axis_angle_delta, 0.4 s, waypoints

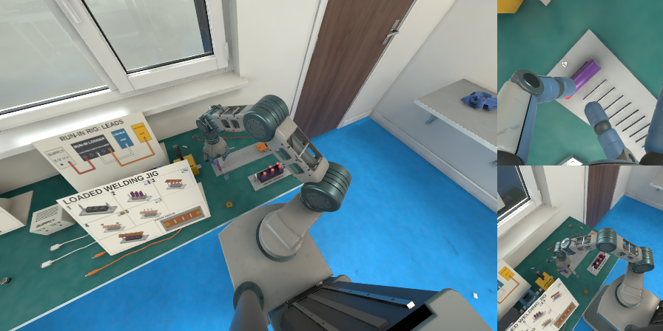R 516 91 62, 0 0 -100, 4 -100 0, 22, tips 0 -20 158, 124 0 138, 0 21 158, -124 0 138. Base. Head -23 57. Camera 4 136 774, 50 -21 -84, -39 -92 0

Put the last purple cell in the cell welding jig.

position: 0.0 0.3 -3.8; rotation: -0.01 0.02 1.00 2.0; gripper: 2.2; index: 0.0 0.0 0.0; middle: 0.0 0.0 0.0; ring: 0.0 0.0 0.0
head: 0.0 -0.1
